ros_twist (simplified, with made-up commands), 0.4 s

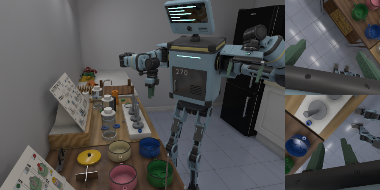R 403 -103 257, 1 0 -100, -97 -25 0, 36. L 395 392 456, 44 -1 -90, 0 -100 1, 110. Base. Camera 1315 532 654, -75 -58 -33, -62 79 1

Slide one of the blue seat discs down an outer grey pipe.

right_twist: {linear: {x: 0.038, y: -0.052, z: -0.007}, angular: {x: 0.12, y: 0.01, z: -0.57}}
right_gripper: {position: 0.070}
left_twist: {linear: {x: 0.000, y: 0.000, z: 0.000}, angular: {x: 0.00, y: 0.00, z: 0.00}}
left_gripper: {position: 0.110}
cmd_vel: {linear: {x: 0.000, y: 0.000}, angular: {z: 0.000}}
